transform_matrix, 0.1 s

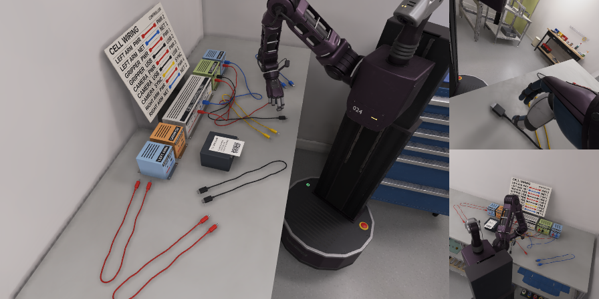R 188 -321 78, -11 7 -99, 54 84 0, 30, tips 12 18 105, 20 61 106, 5 61 105, -8 34 55, -18 33 50. Base. Camera 993 237 831, -45 -51 -73, -74 67 0
matrix: -0.836 0.537 -0.110 0.188 0.533 0.843 0.066 -0.321 0.128 -0.004 -0.992 0.078; gripper: 0.030; thumb: 0.012 0.018 0.105; index: 0.020 0.061 0.106; middle: 0.005 0.061 0.105; ring: -0.008 0.034 0.055; little: -0.018 0.033 0.050
base: 0.000 0.000 0.000

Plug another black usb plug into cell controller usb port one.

matrix: -0.793 0.598 -0.113 0.189 0.592 0.801 0.085 -0.319 0.141 0.000 -0.990 0.068; thumb: 0.013 0.018 0.105; ring: -0.008 0.034 0.056
